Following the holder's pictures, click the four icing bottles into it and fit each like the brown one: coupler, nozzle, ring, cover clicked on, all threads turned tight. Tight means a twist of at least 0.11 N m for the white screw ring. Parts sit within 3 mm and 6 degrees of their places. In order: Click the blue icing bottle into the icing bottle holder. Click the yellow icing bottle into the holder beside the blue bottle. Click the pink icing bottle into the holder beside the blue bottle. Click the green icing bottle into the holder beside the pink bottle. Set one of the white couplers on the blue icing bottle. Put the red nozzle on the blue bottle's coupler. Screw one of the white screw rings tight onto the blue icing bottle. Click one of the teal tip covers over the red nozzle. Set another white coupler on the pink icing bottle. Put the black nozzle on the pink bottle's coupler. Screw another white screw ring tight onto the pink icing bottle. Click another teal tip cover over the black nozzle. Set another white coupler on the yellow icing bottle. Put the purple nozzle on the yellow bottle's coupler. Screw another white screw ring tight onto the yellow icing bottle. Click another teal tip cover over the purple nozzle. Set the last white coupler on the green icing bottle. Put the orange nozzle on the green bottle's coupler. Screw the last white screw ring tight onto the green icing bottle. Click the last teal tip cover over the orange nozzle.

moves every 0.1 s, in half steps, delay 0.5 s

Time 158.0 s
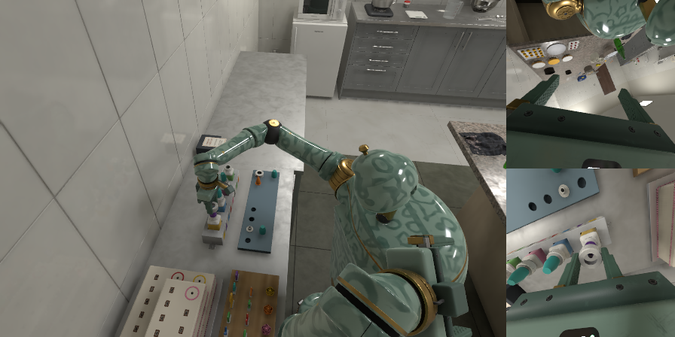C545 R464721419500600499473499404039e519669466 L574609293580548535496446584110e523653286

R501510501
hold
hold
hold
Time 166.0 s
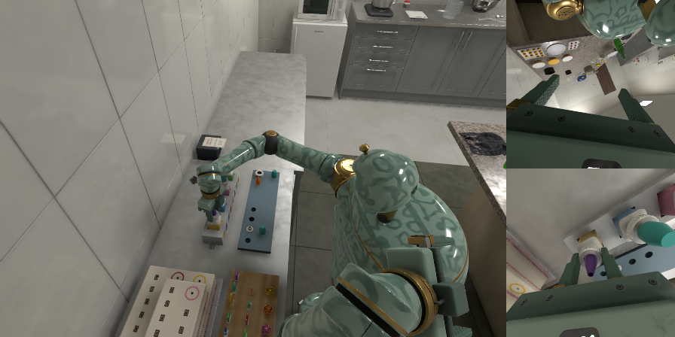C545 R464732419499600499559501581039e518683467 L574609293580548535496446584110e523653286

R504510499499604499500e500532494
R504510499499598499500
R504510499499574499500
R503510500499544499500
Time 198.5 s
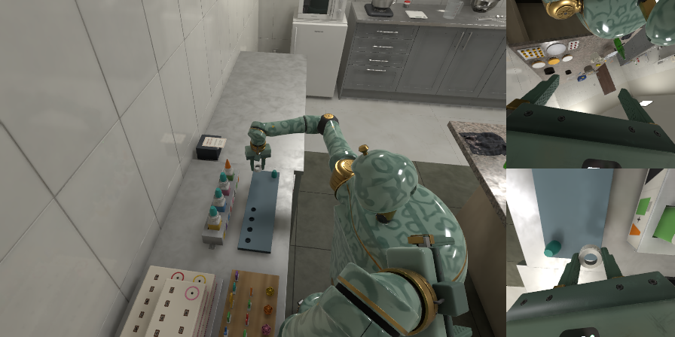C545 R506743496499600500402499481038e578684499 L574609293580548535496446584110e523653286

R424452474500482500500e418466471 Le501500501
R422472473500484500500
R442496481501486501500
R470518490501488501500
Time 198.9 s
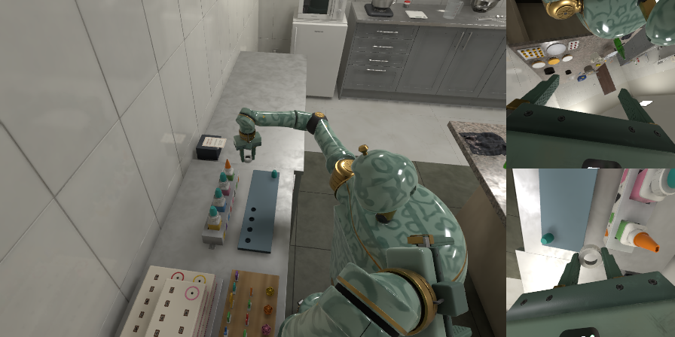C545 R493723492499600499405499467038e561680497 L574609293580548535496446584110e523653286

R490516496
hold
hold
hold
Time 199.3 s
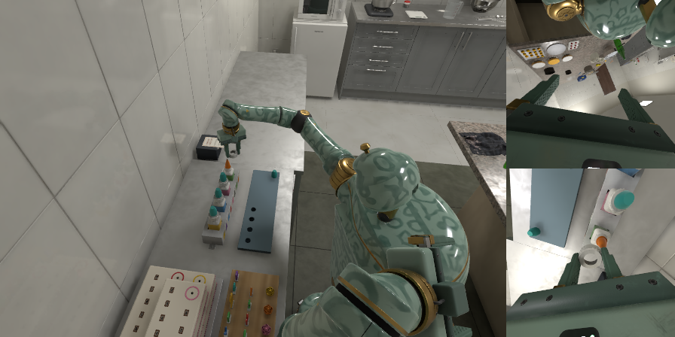C545 R478715487500600498410499457038e548675492 L574609293580548535496446584110e523653286

R501516501500498500500
R501530501
R503540500
R503544500
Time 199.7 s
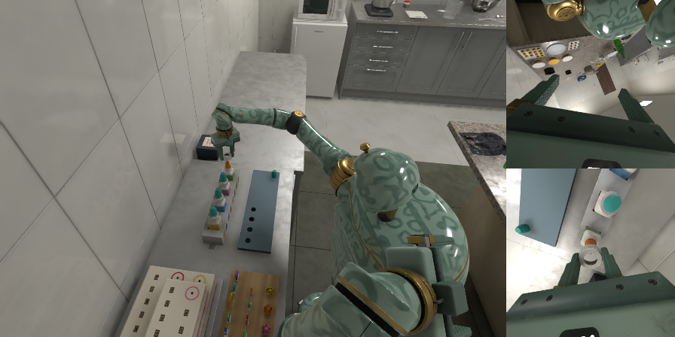C545 R474717485499600499412499452038e545675490 L574609293580548535496446584110e523653286

R503544500
R501540499
R500530500
R500516500
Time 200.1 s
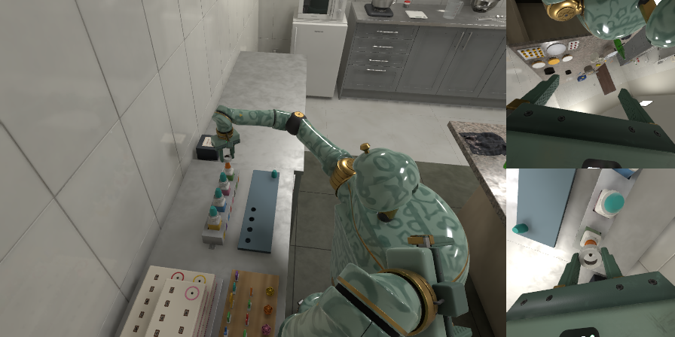C545 R474722485500600499413499451038e545677490 L574609293580548535496446584110e523653286

hold
hold
hold
R501506501500532500500
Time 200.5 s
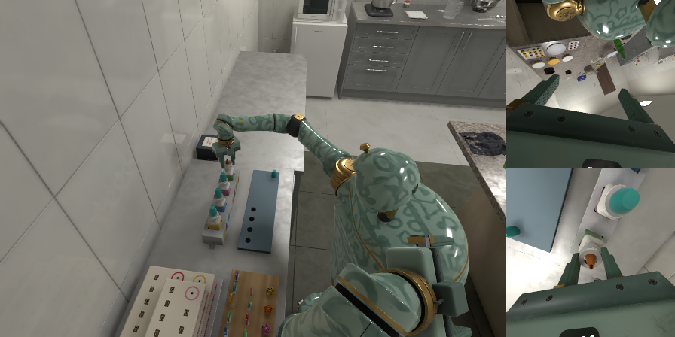C545 R474731485500600499413499451038e546680491 L574609293580548535496446584110e523653286

R501506501500568500500
R501508501500590500500
R501508501500600500500
R501510501500604500500
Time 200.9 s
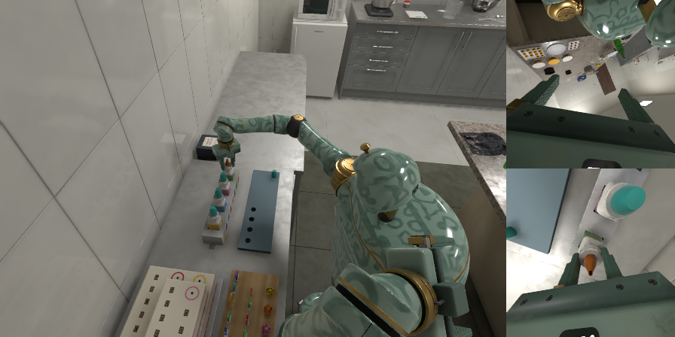C545 R474732485499600499413499451038e546680491 L574609293580548535496446584110e523653286

R503510500500606500500
R503512500500606500500
R503512500499608499500
R503512500499608499500
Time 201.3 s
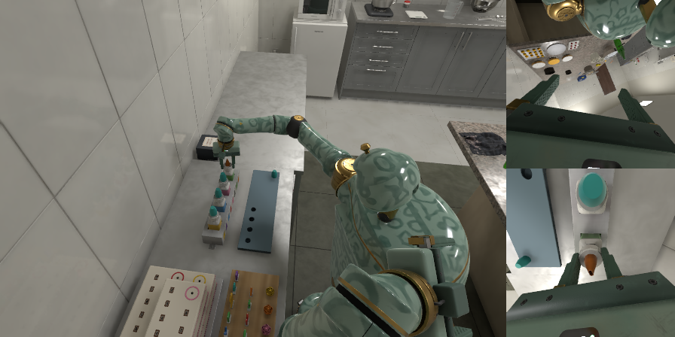C545 R474732485499600499400499509038e546681491 L575609293580548535496446584110e523653286

R503512500499606499500
R503512500499606499500
R503512500499606499500
R503512500499606499500e501498501
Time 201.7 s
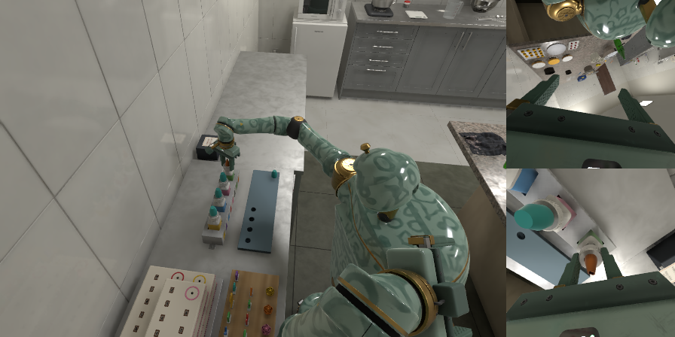C545 R474732485498600499437499577038e546682491 L575609293580548535496446584110e523653286

R503512500499606499500
R503512500499606499500
R503512500497606500500
R503512500497608500500
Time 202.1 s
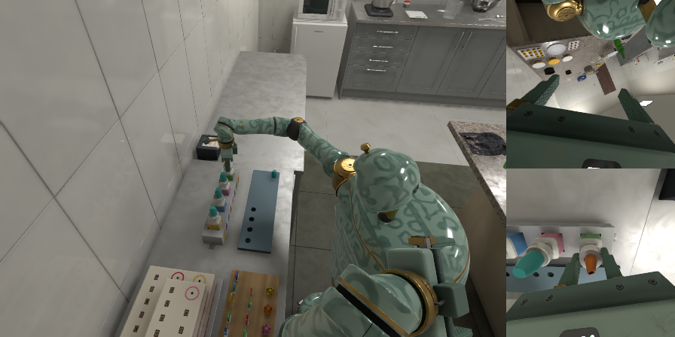C545 R474732486498600500510500600038e546684491 L574609293580548535496446584110e523653286

R503510500499608499500
R504510499499606499500
R503510497497606500500
R501510499497606500500
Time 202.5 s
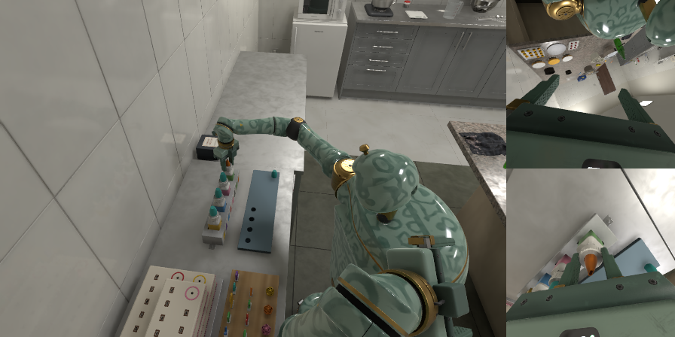C545 R474732486498600500577501564038e546684491 L575609293580548535496446584110e523653286

R501510499499606499500
R501510499499606499500
R501510499499606499500
R501510499499606499500
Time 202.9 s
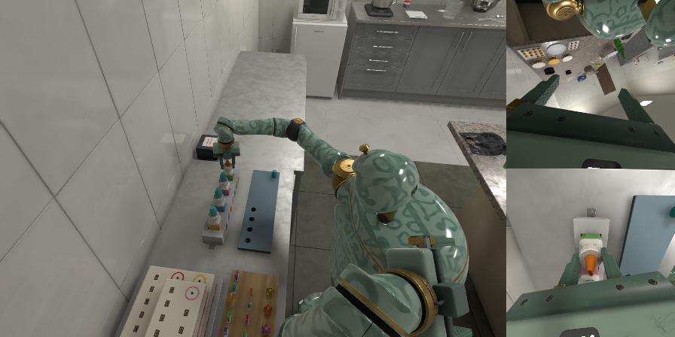C545 R474732486499600500600501491038e546685491 L574609293580548535496446584110e523653286

R501510499499598499500
R501510499497572500500
R501510499499544501500
R501510499499522499500
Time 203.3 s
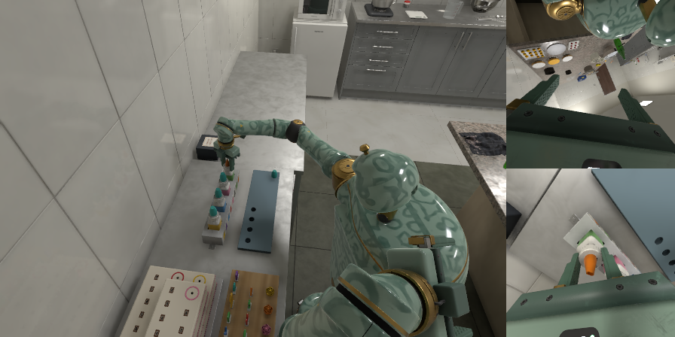C545 R474732486499600500564501423038e545687490 L575609293580548535496446584110e523653286

R501510499499508499500
hold
hold
R501510499499500499513
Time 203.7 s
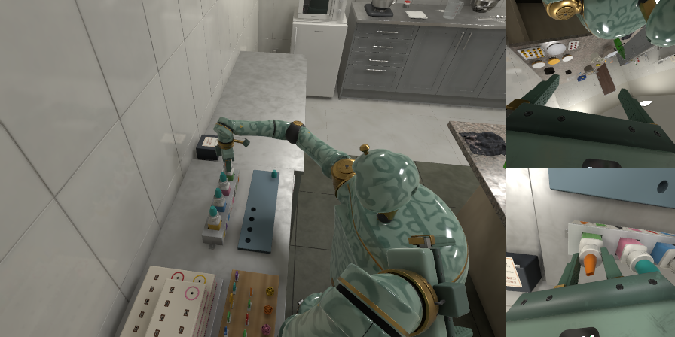C545 R474732486499600500515500401038e545688490 L575609293580548535496446584110e523653286

R501510499499492499500
R500504500500458500500
R501498501500420500500
R503496500500398500500
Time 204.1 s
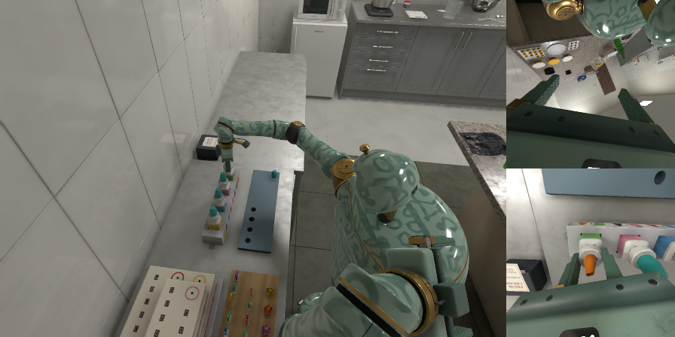C545 R474732486499600500511500401038e545688490 L575609293580548535496446584110e523653286

R500496500500394500500
R500498500500394500500
R501498499500392500500
R503498500500392500500
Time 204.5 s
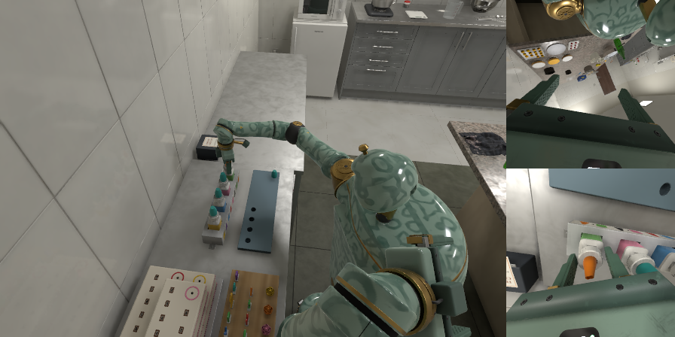C545 R474734485499600500532500405051e545688490 L574609293580548535496446584110e523653286

R500496500500394500500
R500498500500394500500
R501498499500392500500
R501498499500392500500
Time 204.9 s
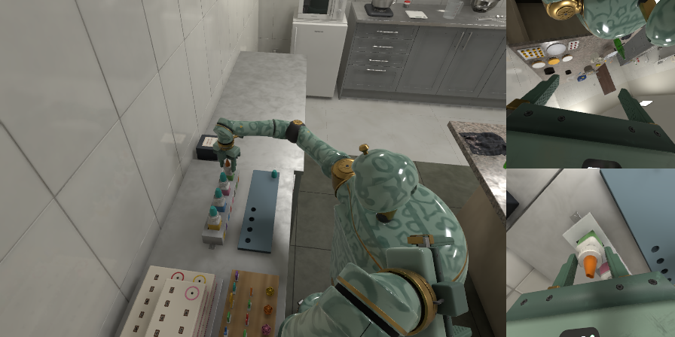C545 R474733485499600500594500466051e546686491 L574609293580548535496446584110e523653286

R500498500500394500500
R500498500500394500500
R501496501499394501500
R503498500499392501500
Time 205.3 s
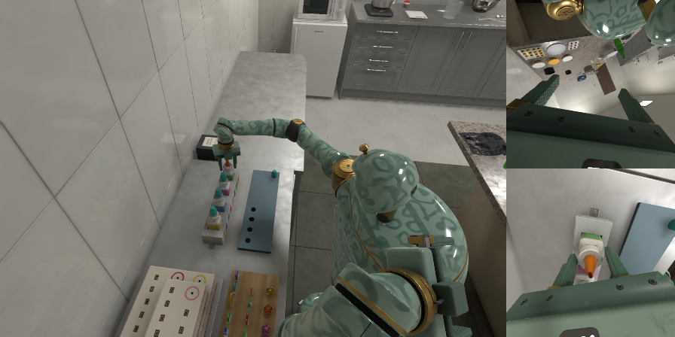C545 R474733485500600499590501544051e546685491 L574609293580548535496446584110e523653286

R501498499500392500500
R500498500501394501500
R500496500500394500500
R501498501500398500500
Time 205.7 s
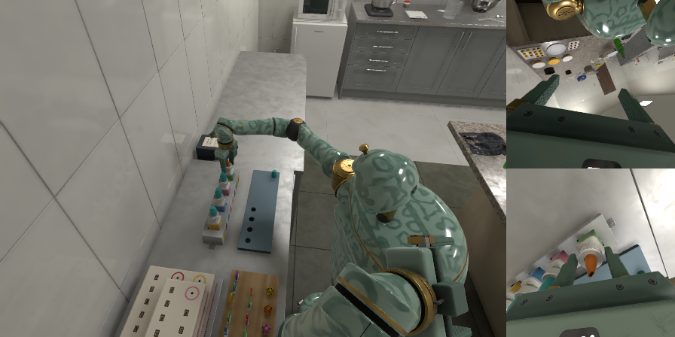C545 R474733485500600499532501595051e546684491 L574609293580548535496446584110e523653286

R501498501500410500500
R503498500500438500500
R501498499500466500482
R500502500500486500500
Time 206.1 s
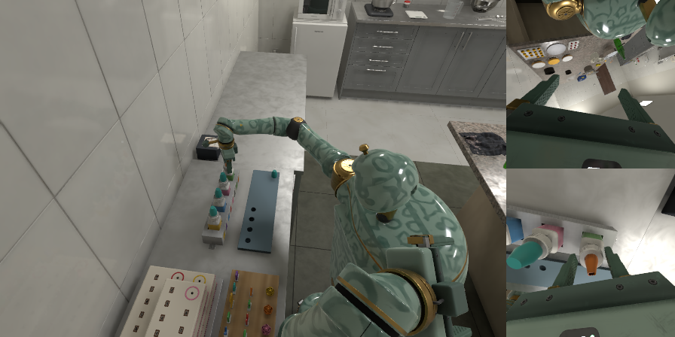C545 R474732485499600499454500589051e546683491 L574609293580548535496446584110e523653286

R503504497500502500500
R503506497500532500500
R503508497499564499500e500498500
R501508499499586499500
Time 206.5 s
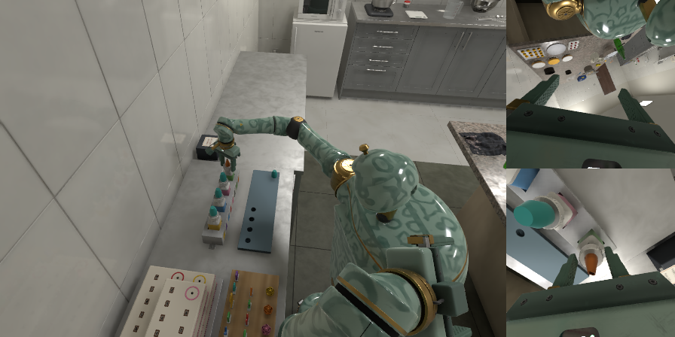C545 R474732486499600500418500557039e546682491 L574609293580548535496446584110e523653286

R501510499499598499500
R501510499500604500500
R501512499500606500500
R501512499497606500500
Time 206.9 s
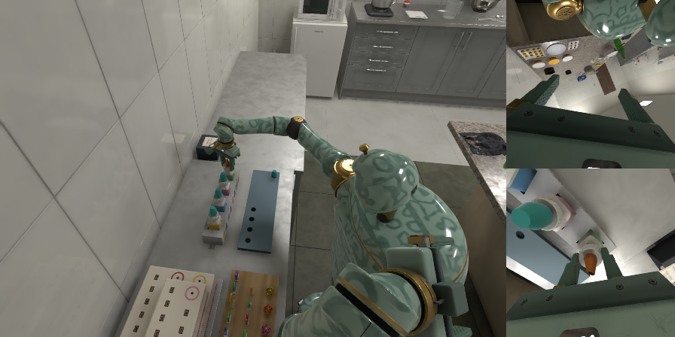C545 R474732486499600500426499568039e546683491 L574609293580548535496446584110e523653286

R501512499499606499500
R501512499499608499500
R500512500500606500500
R501512501499606499500
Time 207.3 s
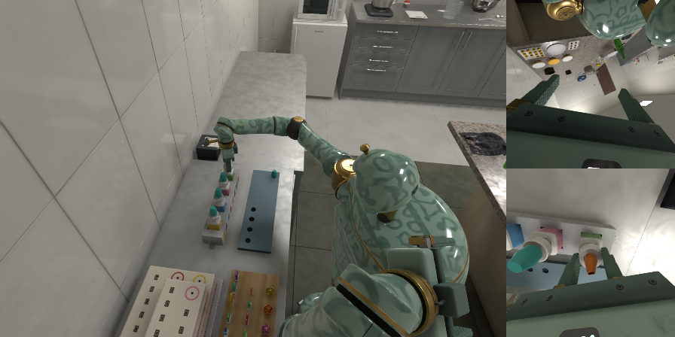C545 R474732485499600500499500600039e546683491 L575609293580548535496446584110e523653286

R501512501499606499500
R501512501500606500500
R501512501500606500500
R501512501499606499500
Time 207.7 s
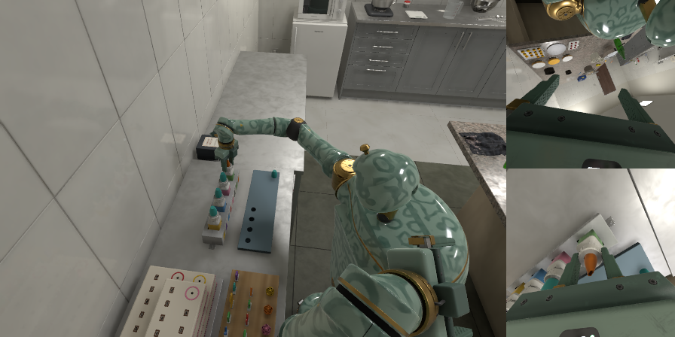C545 R474732485499600500569501572039e546684491 L575609293580548535496446584110e523653286

R503512500499606499500e500504500
R503512500500606500500e501502501
R503512500499606499500
R503512500499604499500
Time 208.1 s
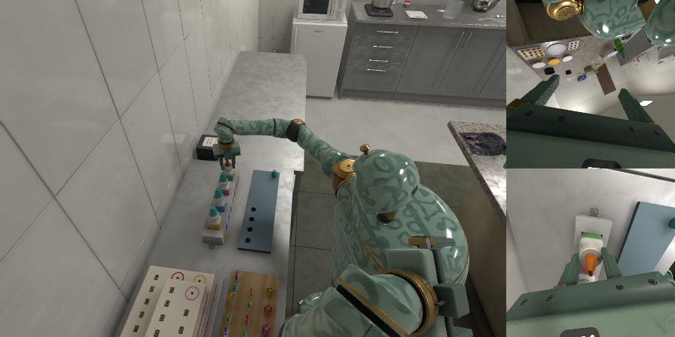C545 R474732485499600500600501504039e545686491 L575609293580548535496446584110e523653286

R503512500499598499500
R504512501499574499500
R504512501499546499500
R503512500499522499500
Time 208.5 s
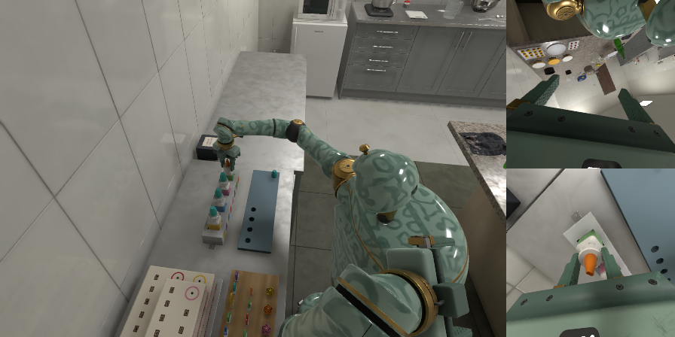C545 R474733485499600500574501433039e545686491 L574609293580548535496446584110e523653286

hold
hold
hold
R506510500499502499512
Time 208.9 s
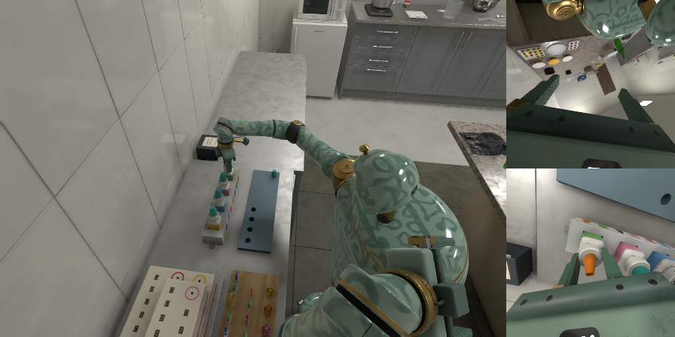C545 R473733486499600500530500404039e545687490 L574609293580548535496446584110e523653286

R506510500499496499500
R501506501500460500500
R501498499500422500500
R501496499500404500500
R500496500500398500500
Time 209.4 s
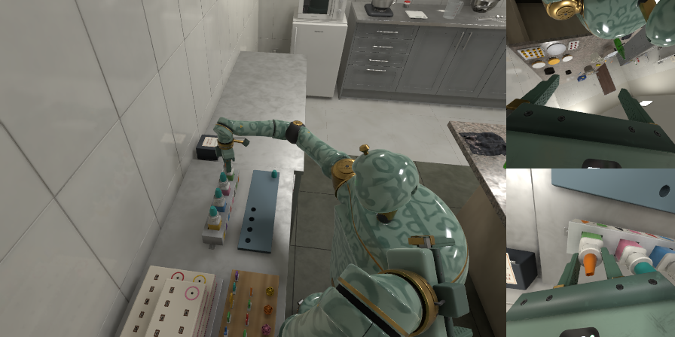C545 R474733486499600500527500404040e545688490 L574609293580548535496446584110e523653286

R500498500500398500500
R500498500500398500500
R501498499500398500500
R500498500500396500500
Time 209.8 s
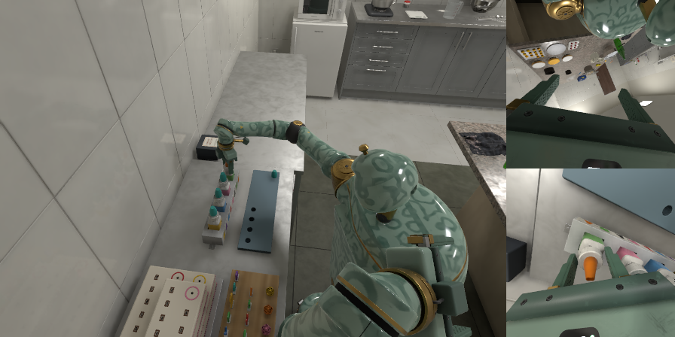C545 R474734486499600499554500416051e546687491 L574609293580548535496446584110e523653286

R500498500500396500500
R500498500500396500500
R503498500499398501500
R503498500499398501500
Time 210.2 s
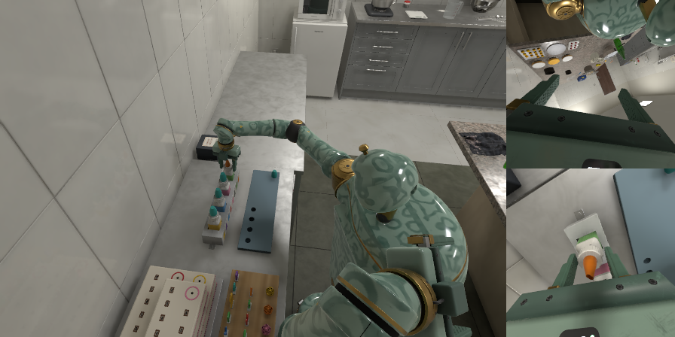C545 R474734486500600499599500485051e546686491 L574609293580548535496446584110e523653286

R501496499501396501500
R500498500501398501500
R500498500500398500500
R501498501500398500500
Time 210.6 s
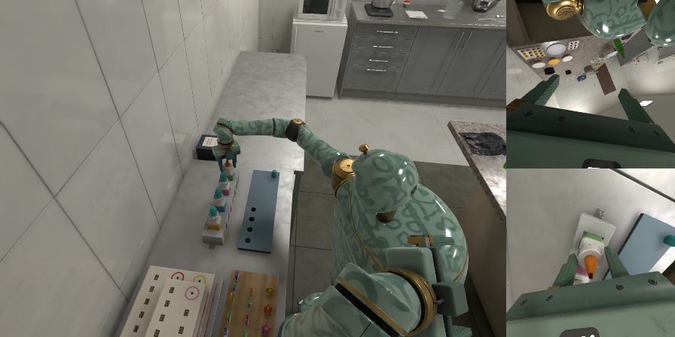C545 R474733485500600499581500559051e546685491 L574609293580548535496446584110e523653286

R501496501500396500500
R503498500500398500500
R501498499500404500500
R500498500500412500500
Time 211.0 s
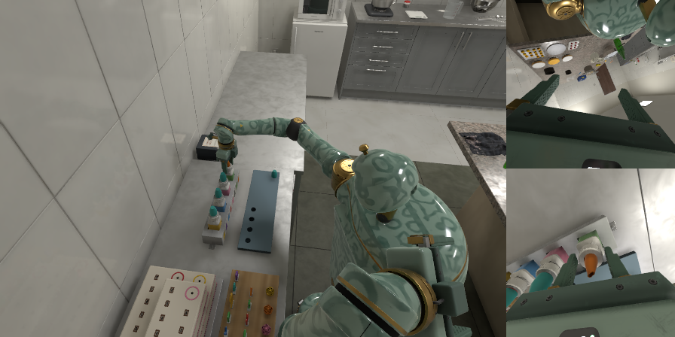C545 R474733485499600499518501598051e546684491 L574609293580548535496446584110e523653286

R500498500500438500500
R501500499500466500482
R503502500
R501504501500502500500
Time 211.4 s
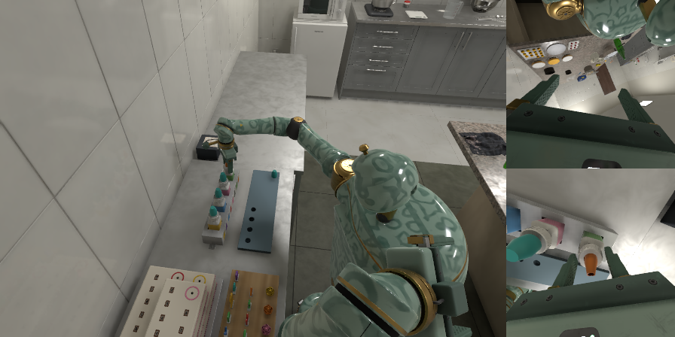C545 R474733485499600499445500583051e546683491 L574609293580548535496446584110e523653286

R504506499500532500500
R503506497499564499500
R501508499499588499500e503498500
R501508499500600500500
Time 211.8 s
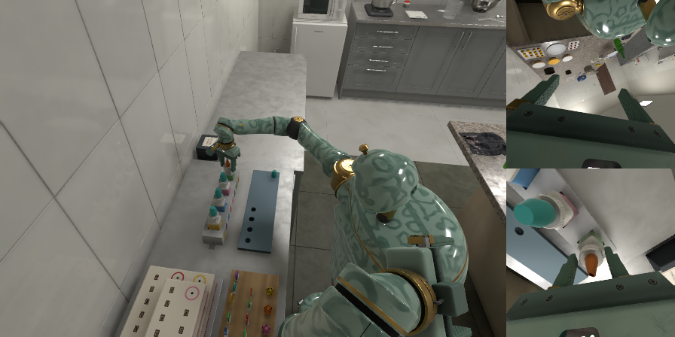C545 R474733486499600499417499556038e546682491 L574609293580548535496446584110e523653286

R503510500499604499500
R503510500499604499500
R503510500499606499500
R501510499497606500500
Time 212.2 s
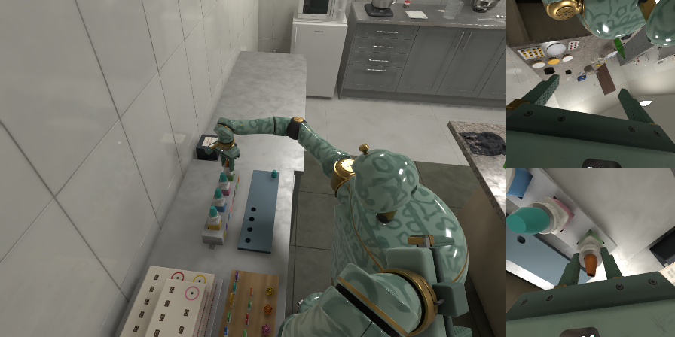C545 R474733486499600500438500578038e546682491 L574609293580548535496446584110e523653286

R501510499500606500500
R503510500500606500500
R503510500499606501500
R503510500500606500500
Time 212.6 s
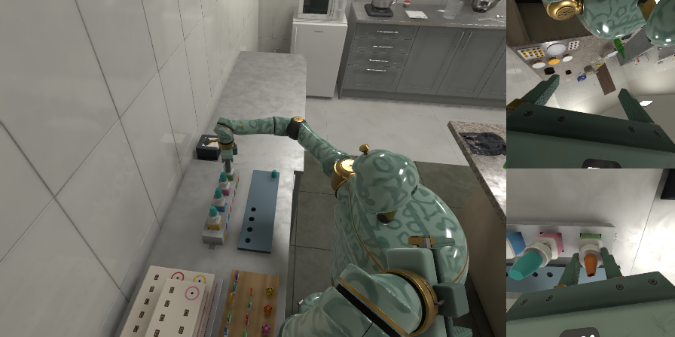C545 R474733485499600500499500600038e546683491 L574609293580548535496446584110e523653286

R503510500499606499500
R503510500499606501500
R503510500500606500500
R503510500499606499500
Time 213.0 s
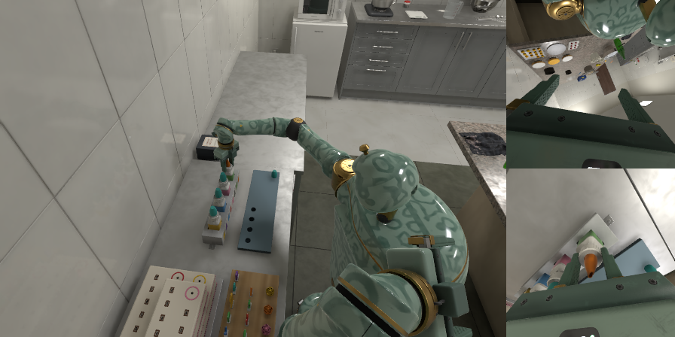C545 R474733485499600500576501565038e546685491 L574609293580548535496446584110e523653286

R503510500499606499500
R503510500500606500500
R503510500500604500500
R503508500499598499500e503502500
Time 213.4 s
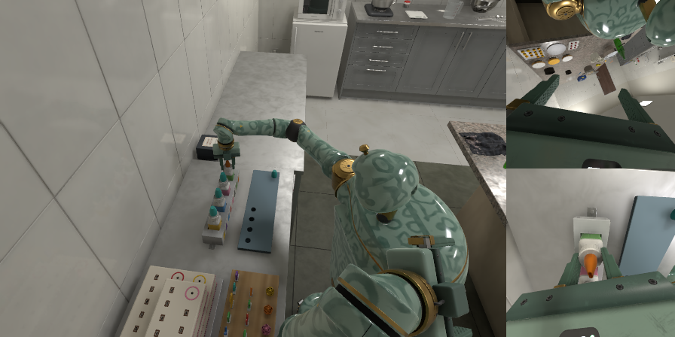C545 R474733485499600500600501494038e545686491 L574609293580548535496446584110e523653286

R503508500500572500500
R503506500500546500500
R503506500500526500500
hold
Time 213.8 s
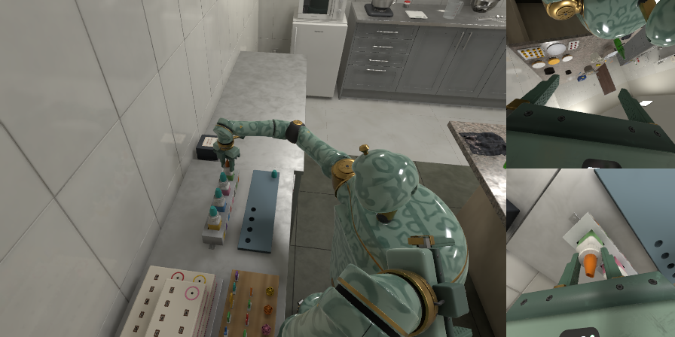C545 R474733486499600500567501426038e545687490 L574609293580548535496446584110e523653286

hold
R503506500499508499513
hold
hold
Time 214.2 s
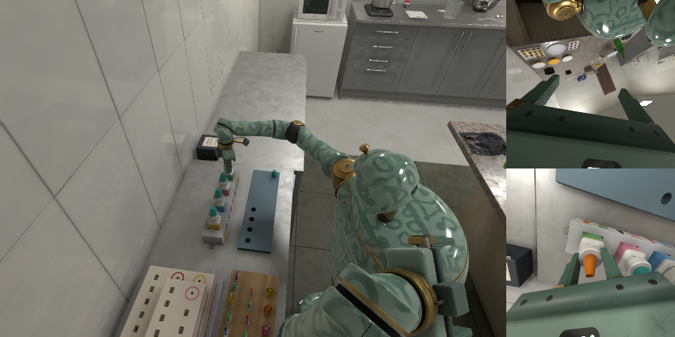C545 R474733486499600500530500405038e545687490 L574609293580548535496446584110e523653286

hold
R501494499
R501478499
R507460501
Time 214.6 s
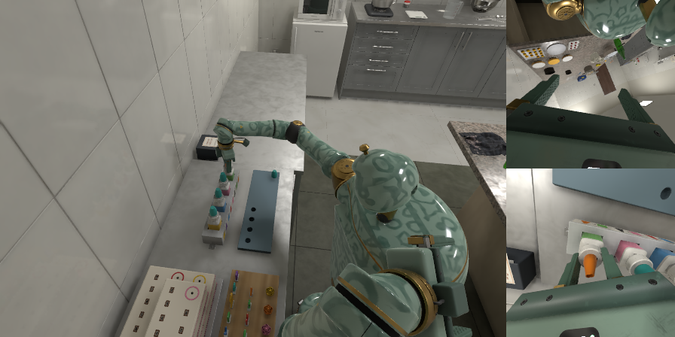C545 R474734486500600500528500404051e545688490 L574609293580548535496446584110e523653286

R531450506500498500500
R559452512500496500494
R585480518500496500500
R600512519500496500500
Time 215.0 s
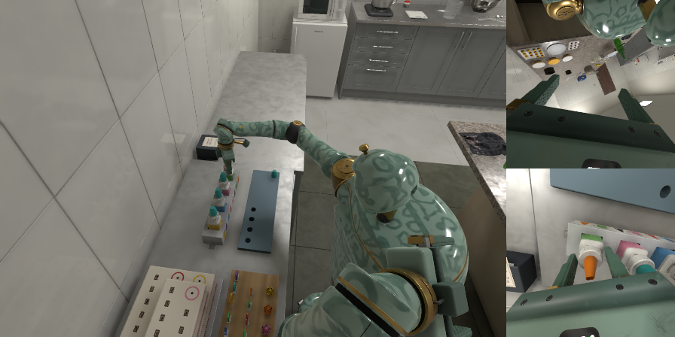C545 R474733486500600499526499403051e545687490 L574609293580548535496446584110e523653286

R604530521500494500500
R604536521499494499500
R603542519499494499500e605476509
R600546519
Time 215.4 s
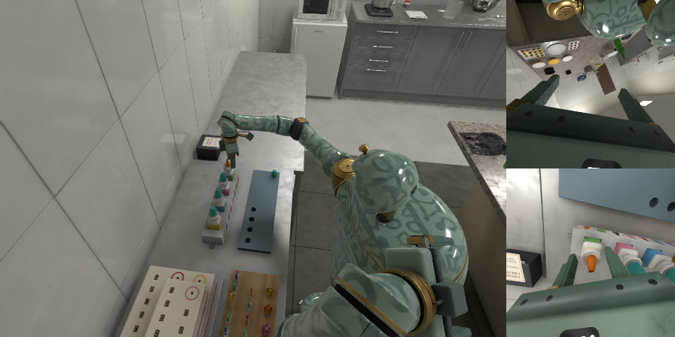C545 R482724487499600500528500404045e556683495 L574609293581548535496446584110e523653286

R595550519500496500500
R588548518499494499500
R565538512499494499500
R541528507
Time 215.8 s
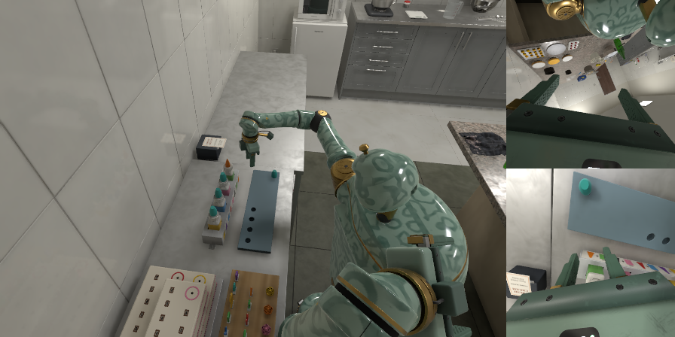C545 R504731492499600500532500405045e579678499 L574609293580548535496446584110e523653286

R520516503500498500500
hold
hold
hold
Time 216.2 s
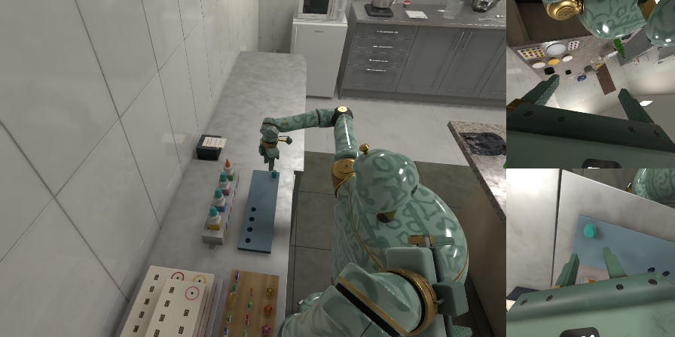C545 R524741495499600500535500406045e596674498 L574609293580548535496446584110e523653286

R500522500
R500546500e491516503
R500550500
R500542500
